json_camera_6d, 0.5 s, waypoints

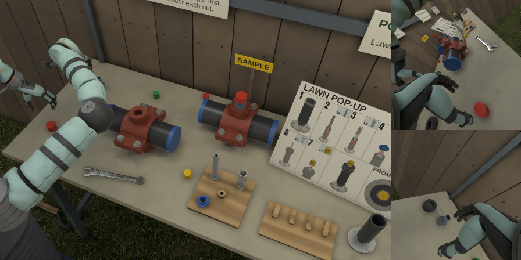R -398 -195 1285, 0 65 76, 12 -76 64, 63, tips 12 2 105, 20 77 106, 5 77 105. L -529 -80 1236, 1 64 77, -99 9 -7, 59, tips 13 -4 105, 20 -76 105, 5 -74 105. Base. Camera 1018, -1 -63 -77
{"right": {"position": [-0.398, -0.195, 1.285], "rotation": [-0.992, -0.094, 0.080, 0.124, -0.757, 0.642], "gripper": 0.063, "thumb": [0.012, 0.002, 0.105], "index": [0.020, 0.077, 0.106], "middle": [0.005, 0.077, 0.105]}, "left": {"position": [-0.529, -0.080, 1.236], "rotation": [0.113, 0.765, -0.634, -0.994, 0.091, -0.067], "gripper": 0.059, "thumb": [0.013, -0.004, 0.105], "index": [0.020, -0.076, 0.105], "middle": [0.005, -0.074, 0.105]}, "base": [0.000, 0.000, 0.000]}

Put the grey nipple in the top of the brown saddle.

{"right": {"position": [-0.387, -0.222, 1.365], "rotation": [-0.903, -0.331, 0.274, 0.429, -0.697, 0.574], "gripper": 0.060, "thumb": [0.012, 0.003, 0.105], "index": [0.020, 0.076, 0.105], "middle": [0.005, 0.076, 0.105]}, "left": {"position": [-0.529, -0.043, 1.280], "rotation": [0.113, 0.766, -0.633, -0.994, 0.092, -0.066], "gripper": 0.039, "thumb": [0.013, -0.014, 0.104], "index": [0.020, -0.070, 0.106], "middle": [0.005, -0.069, 0.105]}, "base": [0.000, 0.000, 0.000]}
